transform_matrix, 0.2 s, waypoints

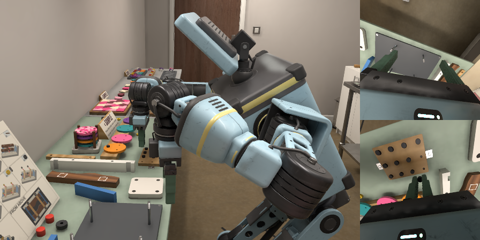R 470 -162 86, -1 0 -100, 14 99 0, 12. L 400 384 202, 0 0 -100, 0 100 0, 110. Base. Camera 448 1102 604, -10 -94 -32, -100 10 2
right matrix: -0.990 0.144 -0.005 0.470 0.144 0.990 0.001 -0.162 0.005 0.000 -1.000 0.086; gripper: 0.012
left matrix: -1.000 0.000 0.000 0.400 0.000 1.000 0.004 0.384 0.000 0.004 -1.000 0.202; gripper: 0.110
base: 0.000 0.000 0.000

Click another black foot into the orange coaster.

right matrix: -0.989 0.145 -0.003 0.513 0.145 0.989 -0.002 -0.183 0.003 -0.002 -1.000 0.090; gripper: 0.000
left matrix: -1.000 0.000 0.000 0.400 0.000 1.000 0.004 0.383 0.000 0.004 -1.000 0.202
